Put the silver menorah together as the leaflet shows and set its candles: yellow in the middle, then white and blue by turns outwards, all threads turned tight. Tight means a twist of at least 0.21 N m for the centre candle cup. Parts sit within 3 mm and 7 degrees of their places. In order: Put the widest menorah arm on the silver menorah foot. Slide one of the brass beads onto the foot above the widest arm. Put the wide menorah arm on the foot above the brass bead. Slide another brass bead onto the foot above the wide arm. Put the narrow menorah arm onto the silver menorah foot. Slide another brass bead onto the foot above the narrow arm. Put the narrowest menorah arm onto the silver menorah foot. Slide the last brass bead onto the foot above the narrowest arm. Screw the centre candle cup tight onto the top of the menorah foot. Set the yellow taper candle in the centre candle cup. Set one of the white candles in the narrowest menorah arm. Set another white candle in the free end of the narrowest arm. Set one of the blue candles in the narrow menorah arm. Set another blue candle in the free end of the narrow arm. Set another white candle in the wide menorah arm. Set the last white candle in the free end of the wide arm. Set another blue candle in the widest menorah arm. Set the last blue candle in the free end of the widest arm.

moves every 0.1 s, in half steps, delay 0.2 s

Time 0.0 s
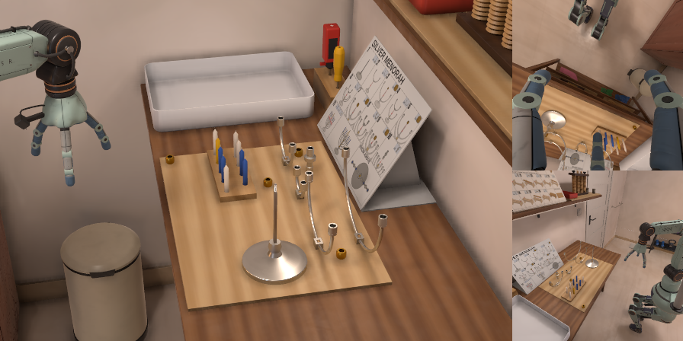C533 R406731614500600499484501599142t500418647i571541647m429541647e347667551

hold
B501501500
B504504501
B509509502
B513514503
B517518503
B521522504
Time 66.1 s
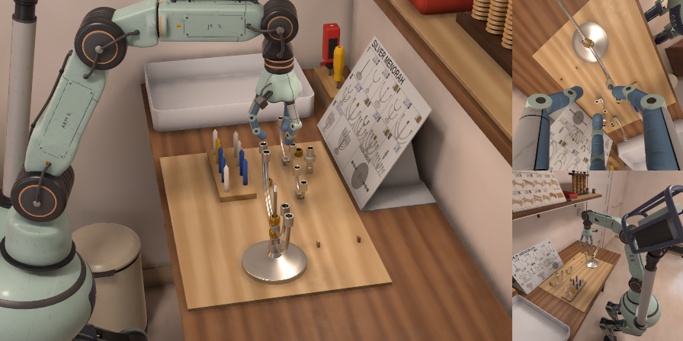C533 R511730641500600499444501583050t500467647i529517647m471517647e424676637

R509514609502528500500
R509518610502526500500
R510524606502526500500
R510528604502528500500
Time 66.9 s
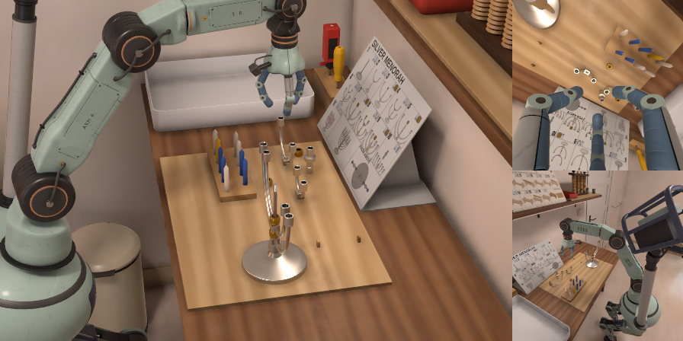C533 R515740687500600499482501598050t500467647i529517647m471517647e436684652

R507570580500526500500
R507582572502528500500
R507588560502528500500
R504596548502526500500
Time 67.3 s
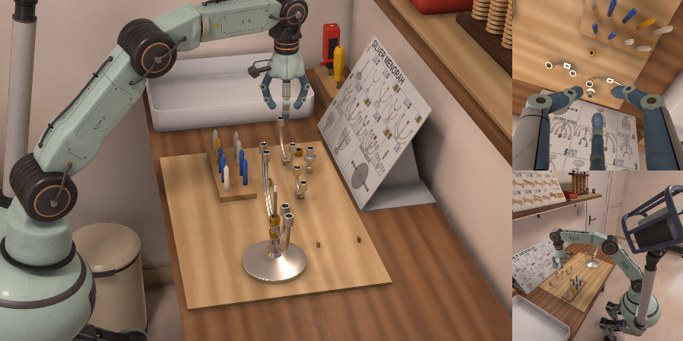C533 R517754706499600498501502600050t500467647i529517647m471517647e442693662

R502600538502526498500
R502602526502526498500
R501598516500524500500
R501586506500518500500
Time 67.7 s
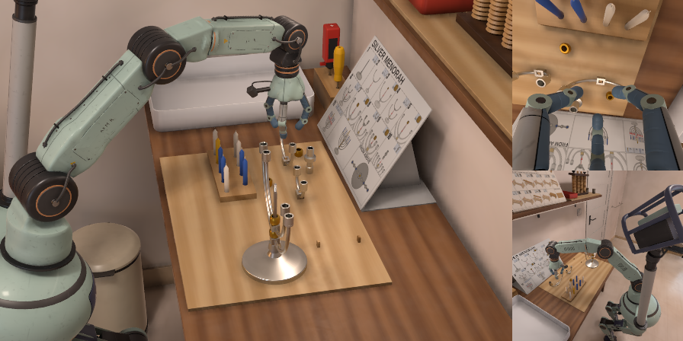C533 R518775716500600499522501598050t500467647i529517647m471517647e446699668

R500570502502510500500
R500552500
R500542500
R500524500
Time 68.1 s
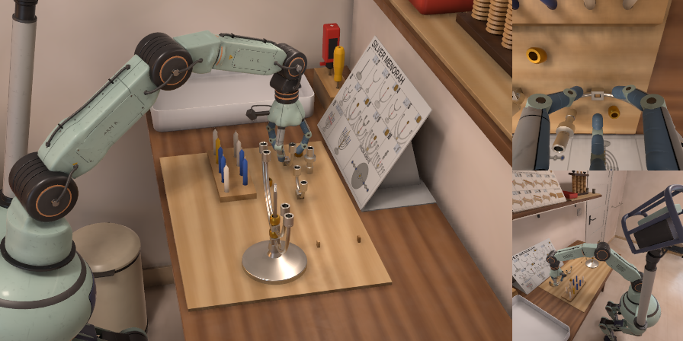C533 R518792717499600499533501594050t500467647i529517647m471517647e449704671

hold
hold
hold
R502500500
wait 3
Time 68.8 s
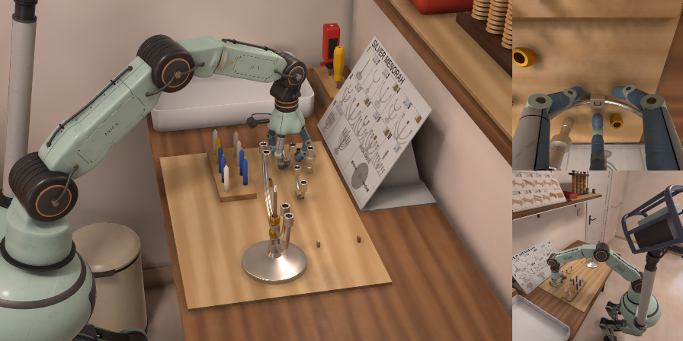C533 R518796717500600500533501595050t500467647i529517647m471517647e450706672

hold
Rt500505500i495497500m505497500
R502500500
Rt500505500i495497500m505497500
Rt500505500i495497500m505497500
Rt500505500i495497500m505497500
Rt500505500i495497500m505497500
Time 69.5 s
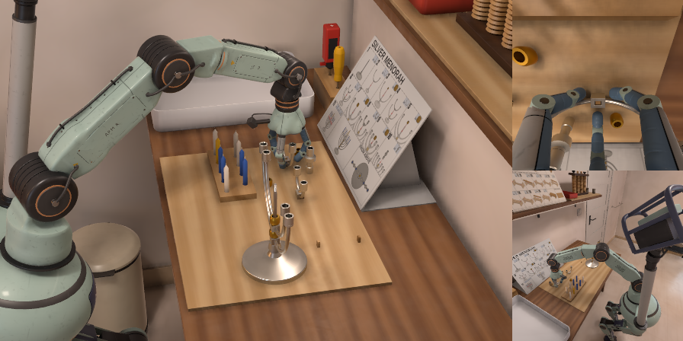C533 R519796717500600500533501595040t500472647i524514647m476514647e450706671

Rt500505500i495497500m505497500
Rt500505500i495497500m505497500
Rt500505500i494497500m505497500
Rt500506500i499499499m505497500
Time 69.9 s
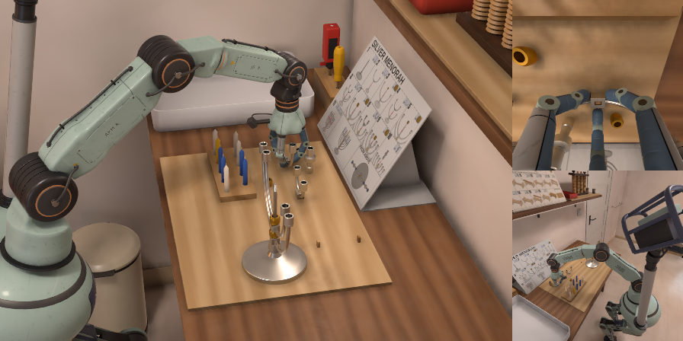C533 R519796717500600500533501595028t500478647i519511647m481511647e450706671

Rt500501500m505497500
Rt500505497i492495496m505497497
R500502500t500513494i481489491m515491491
Rt500518491i476487487m519489487
